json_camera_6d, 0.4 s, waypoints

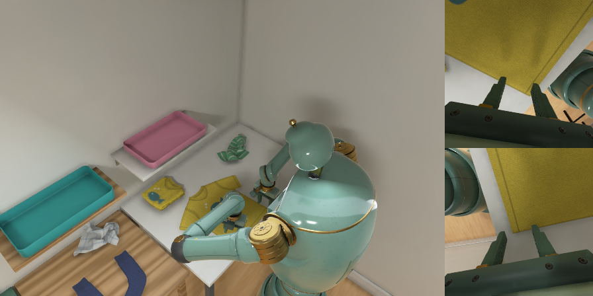R 201 263 1613, 0 74 67, -78 -41 46, 47. L 43 368 1497, -1 74 68, 94 24 -24, 47. Base. Camera 2106, 1 -74 -67
{"right": {"position": [0.201, 0.263, 1.613], "rotation": [-0.620, 0.528, -0.580, -0.785, -0.415, 0.461], "gripper": 0.047}, "left": {"position": [0.043, 0.368, 1.497], "rotation": [0.340, -0.632, 0.696, 0.940, 0.239, -0.243], "gripper": 0.047}, "base": [0.000, 0.000, 0.000]}

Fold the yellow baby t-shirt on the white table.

{"right": {"position": [0.198, 0.266, 1.620], "rotation": [-0.614, 0.527, -0.587, -0.789, -0.412, 0.456], "gripper": 0.036}, "left": {"position": [0.055, 0.387, 1.484], "rotation": [0.613, -0.531, 0.585, 0.790, 0.420, -0.446], "gripper": 0.036}, "base": [0.000, 0.000, 0.000]}
